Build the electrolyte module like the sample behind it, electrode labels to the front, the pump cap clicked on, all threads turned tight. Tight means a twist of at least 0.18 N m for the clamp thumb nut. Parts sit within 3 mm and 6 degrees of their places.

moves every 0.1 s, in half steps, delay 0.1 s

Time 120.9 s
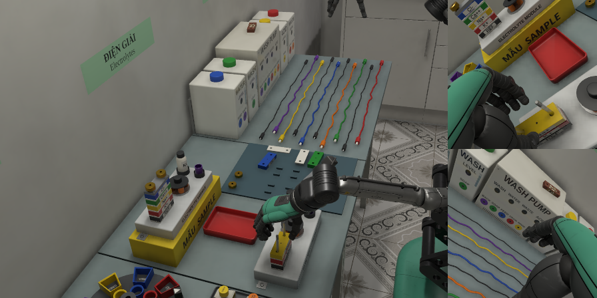C533 R599645673501600499407501536096t515488623i521606624m504606625r487607622l472604602e686647685 L516699460501600505590501456039t515480624i521426626m504426626r487425622l473424609e618670450

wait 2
Lt500501500i500498500m500501499
Lt500507501i499490501m500509495r501506498l500501500
Lt500519501i497479501m501525477r501520487l502515496
Lt500527499i495476499m502526462r502531467l506534481
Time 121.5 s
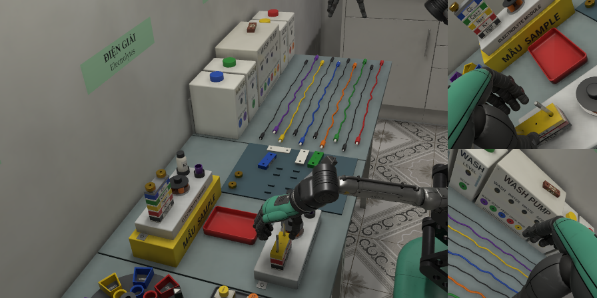C533 R599645673501600499407501536096t515488623i521606624m504606625r487607622l472604602e686647685 L516699461501600505590501456041t515482625i521423626m504429624r487427622l473424609e617670450

Lt500524498i495479497m502518459r502527454l506534463
Lt500515498m501506476r502514463l504521460
Lm500501489r502510471l500504473
Lm500501495r500501493l500500487
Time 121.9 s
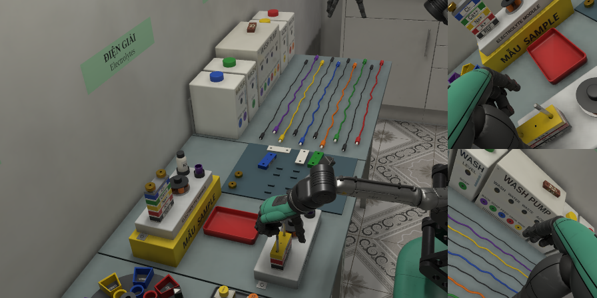C533 R599645673501600499407501536096t515488623i521606624m504606625r487607622l472604602e686647685 L516699461501600505590501456070t515511623i516395624m506456579r490460574l479462569e617670450

Lr500500498
L500492506500498500500t500490501i500505501r500500496l500500497
L501474514500496500500t500485501i500511501
L503456530500490500500t500485501i500511501
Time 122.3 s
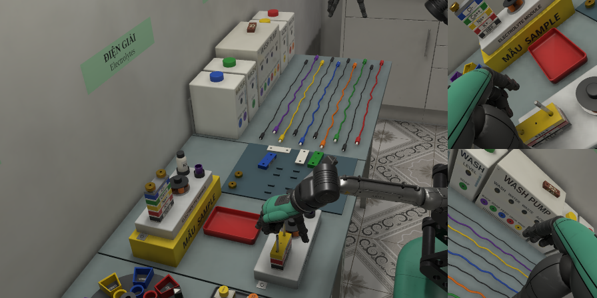C533 R599645673501600499407501536096t515488623i521606624m504606625r487607622l472604602e686647684 L516698461501600505590501457068t515510624i515396624m506457575r490460569l479462561e618670450

L506450545500482500500t500488500i500512500
L509464563499476502500t500487500i500513500
L510486580499470502500t500486500i500513500
L513508601498464499500t500487500i500513500
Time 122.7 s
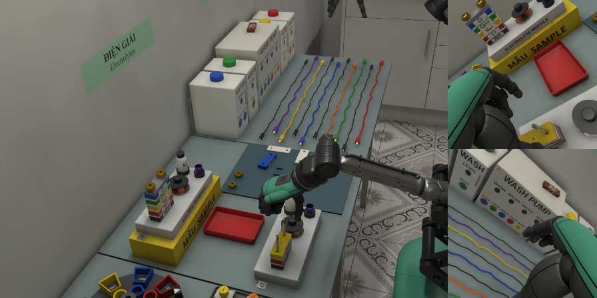C533 R599645673501600499407501536096t515488623i521606624m504606625r487607622l472604602e686647685 L517689472499600504595502469038t515489624i515415625m506457575r490460566l478461560e619668449

L514520618498456499500t500495500
L516528631500452500500t500497500i500506500m500500499l501500499
L516532634500450500500t500502500i500501500l501500500e454520534
L516532634500450500500t500497500i499504500
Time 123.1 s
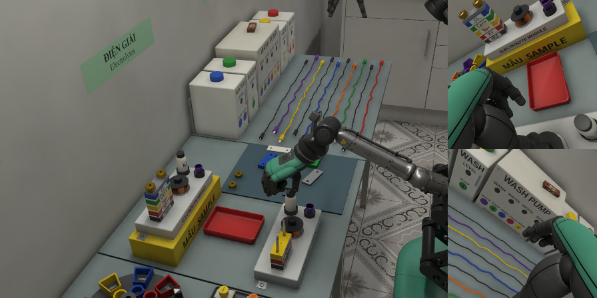C533 R599645673501600499407501536096t515488623i521606624m504606625r487607622l472604602e686647685 L520693493499600503600501496025t515481624i516425625m506457575r490460566l479461560e616670451

L515532632500448500500t500495499i500505499
L515536632498448499500t501486497i501514497m500500498r500499498l500500498
L515536632498450499500t500499500i500501500m500499501r500499500l500499500
L516536634498450499500t501493499i501506499m500499499r500500499l500500499e429524621
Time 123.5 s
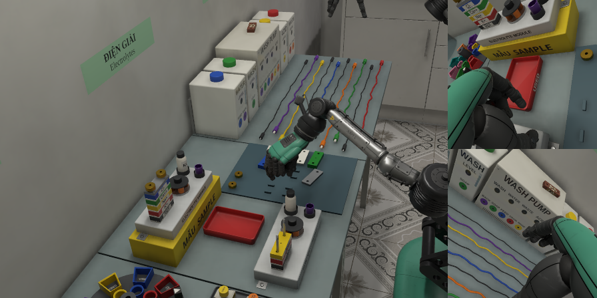C533 R599645673501600499407501536096t515488623i521606624m504606625r487607622l472604602e686647684 L523700520498600502595501531016t515475623i516431624m506457573r490460565l479461559e601677465

L516536634500450500500t499506502i499494502m500500502r500500501l500500501
L516534634500450500500t500504501m500500501
L516538634500452497500r500500501e462500647
L518538635500452497500t500502500e473466646
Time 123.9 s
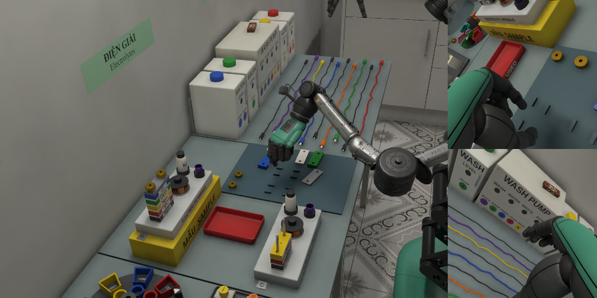C533 R599645673501600499407501536096t515488623i521606624m504606625r487607622l472604602e686647685 L525708548498600501578501563017t515476624i515430625m506457574r490460565l479461559e588681492

L518536632498450499500e489450652
L516530622500454500500e509458654
L513526607501460498500e527478648
L512522584503468500500e536490629
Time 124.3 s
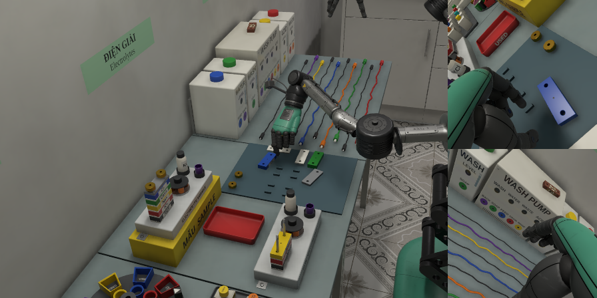C533 R599645673501600499407501536096t515488623i521606624m504606625r487607622l472604602e686647685 L528715575499600499552501585019t515477624i515429626m506457574r490460566l479461560e585674523

L508518560500478500500
L504510535500488500500
hold
L500502500502498501500
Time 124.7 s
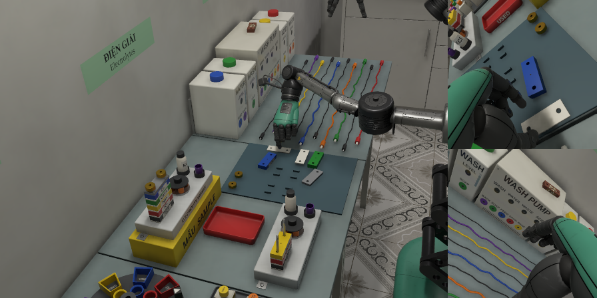C533 R599645673501600499407501536096t515488623i521606624m504606625r487607622l472604602e686647684 L530719588500600499536501593019t515477624i515429626m506457574r490460566l479461560e592672546

hold
L500500500
hold
hold
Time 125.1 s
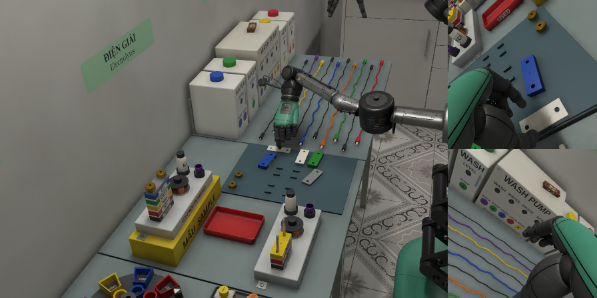C533 R599645673501600499407501536096t515488623i521606624m504606625r487607622l472604602e686647684 L530719588499600500535501593019t515477624i515429626m506457574r490460566l479461560e592672546

L500512500
L501526498
L501530498
L500522500
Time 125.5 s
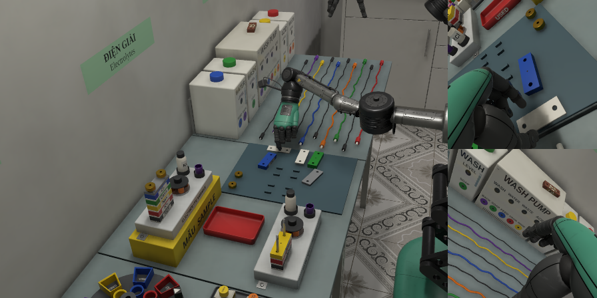C533 R599645673501600499407501536096t515488623i521606624m504606625r487607622l472604602e686647685 L530722589499600500536501593019t515477624i515429626m506457574r490460566l479461560e593674546

L500514500
hold
hold
hold
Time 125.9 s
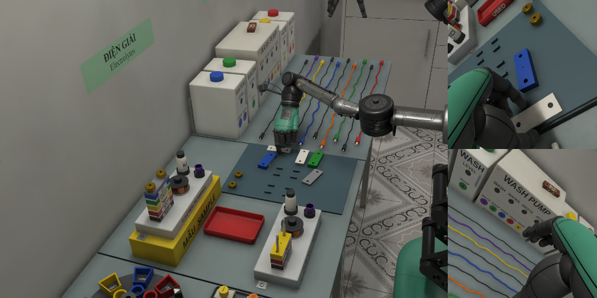C533 R599645673501600499407501536096t515488623i521606624m504606625r487607622l472604602e686647685 L530725589499600499536501593019t515477624i515429626m506457574r490460566l479461560e593675546

Lt500497500i500504500
hold
Lt500495499i500505499m500500498r500500498l500500498
Lt500495499i500506499m500500497r500500497
Lm500500497l501500497
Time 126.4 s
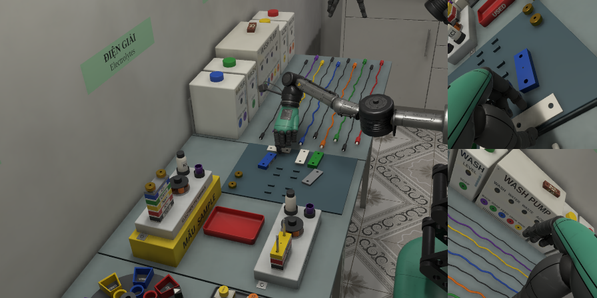C533 R599645673501600499407501536096t515488623i521606624m504606625r487607622l472604602e686647685 L530725588499600499536501593014t515474624i515432625m506457573r490460565l479461559e593675546

Lm500500497r500500497l501499498
Li500503499m500500497r500499498l500499498
L505502494t500498500
L509502487r500499499l500500499
L510500482
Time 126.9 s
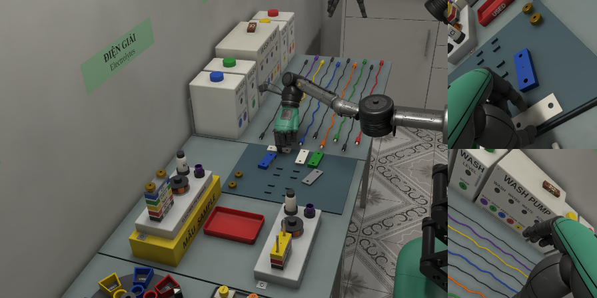C533 R599645673501600499407501536096t515488623i521606624m504606625r487607622l472604602e686647685 L530725588499600499536501593011t515472624i515435625m506457569r490459561l479460556e592675545

L510500482i500501500
L510500482
L512500484e488494471
L506500490t500497500i500502500
